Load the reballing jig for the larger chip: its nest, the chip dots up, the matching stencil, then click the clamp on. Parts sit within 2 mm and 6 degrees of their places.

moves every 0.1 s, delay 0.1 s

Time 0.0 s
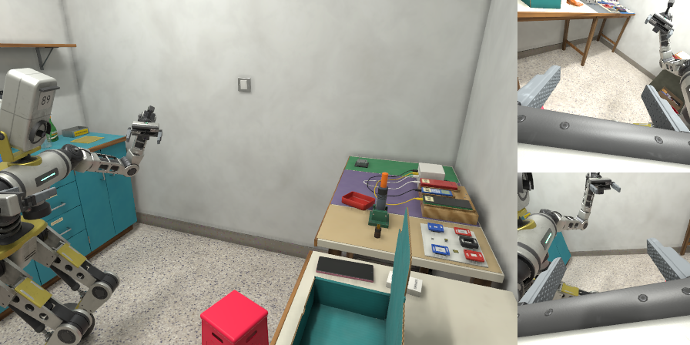C520 R348584460519511598598493482110e288631408 L381583584517525405403486479110e336632643

hold
R500498500 L500498500
R500494500e500494500 L500494500e500494500
R500488500e500488500 L500488500e499488500
R500483500e500483500 L500483500e499483500
R500479500e500479499 L500479500e501479500
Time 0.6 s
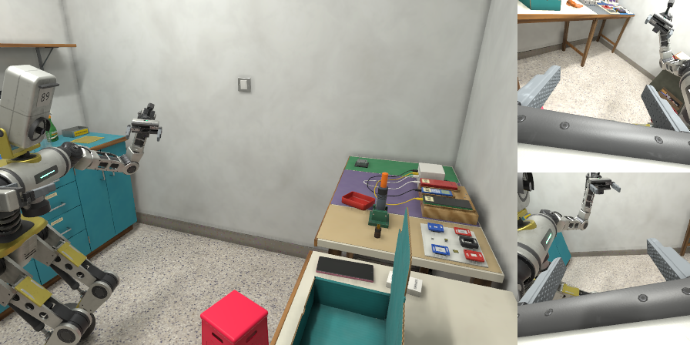C520 R348580460519511598598493482110e288628408 L380579584517525405403486479110e336629643

R500475500e501476498 L500475500e502476500
R500475500e501476499 L500475500e502476500
R500478500e500478500 L500478500e500478500
R500480500e500480500 L500480500e499480500
R500480500e500480500 L500480500e500480500
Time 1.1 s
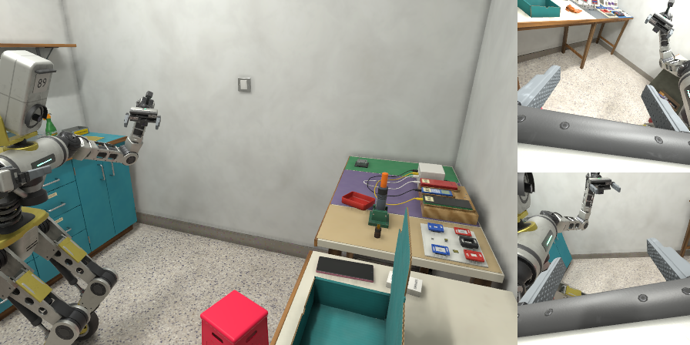C520 R348567460519511598598493482110e289615407 L380566583517525405403486479110e337617644

R500481500e500481500 L500481500e500481500
R500480500e500480500 L500480500e500481500
R500481500e500481500 L500481500e499481500
R500481500e500481500 L500481500e500480500
R500482500e500482501 L500482500e500482500
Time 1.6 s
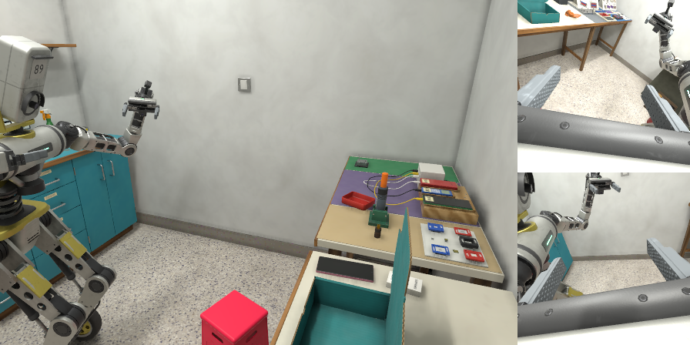C520 R348556460519511598598493482110e289604407 L380555583517525405403486479110e337606644

R500480500e500480500 L500480500e500480500
R500480500e500480500 L500480500e500480500
R500481500e500481500 L500480500e500480500
R500481500e500481500 L500481500e500481500
R500481500e500481500 L500481500e500481500
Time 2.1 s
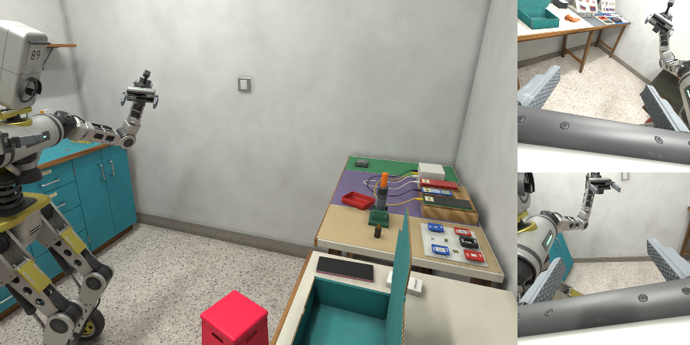C520 R348545460519511598598493482110e289594407 L380545583517525405403486479110e337595644

R500482500e500482501 L500483500e499482500
R500487500e499485502 L500487500e497485499
R500493500e499491502 L500492500e498491499
hold
hold
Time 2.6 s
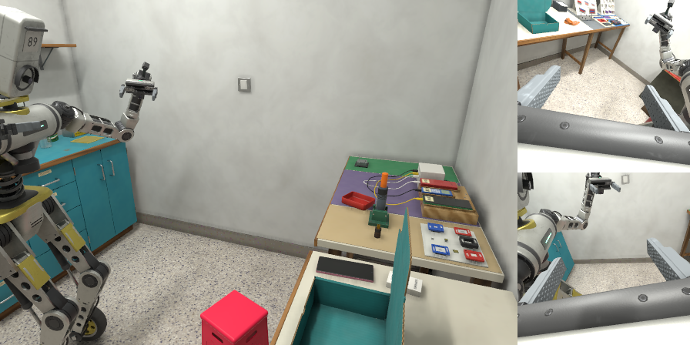C520 R348539459519511598598493482110e288586408 L380538584517525405403487479110e336587643

hold
L500500500499500501500
L502503499497501504500
L504507497494503509500
L505510496491504515500e496510497
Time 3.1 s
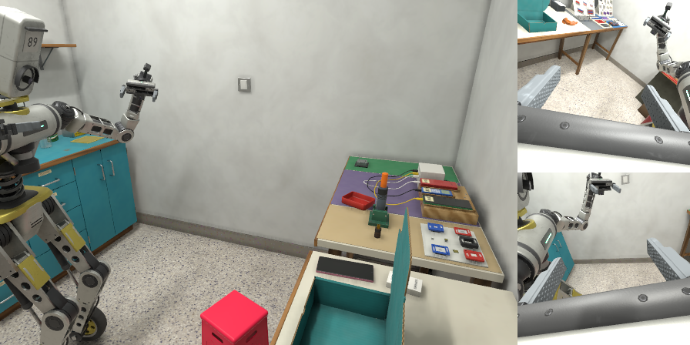C520 R348539459519511598598493482110e288586408 L381539583515522404404482480110e336588643

L507514495488504521500e493513496
L509518495484505525500e491518494
L512522496481505530500e489522492
L516527499479505535500e486524491
L519532502476505540500e482526489
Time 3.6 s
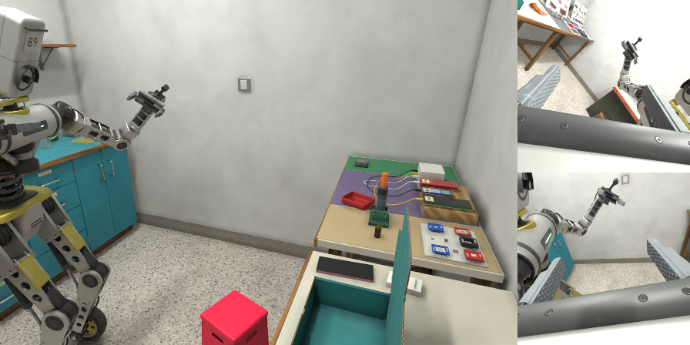C520 R348539459519511598598493482110e288586408 L386548581502497400422437501110e332596640

L522540504474504544500e477528488
L524550508473503547500e472528487
L524561513471502550500e467527487
L523573516470500552500e463525486
L518586519469499554500e459522486
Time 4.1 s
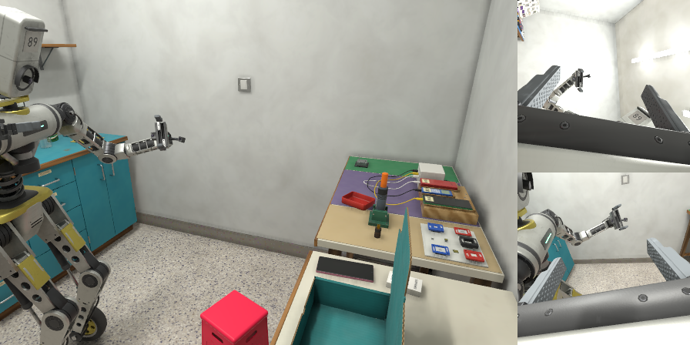C520 R348539459519511598598493482110e288586408 L398576586519453414497412547110e319611633

L509599521469497554500e456519485
L497610522469495554500e453515485
L483617523470492553500e452510485
L466620522471490551500e452505485
L450619520472488548500e453501486
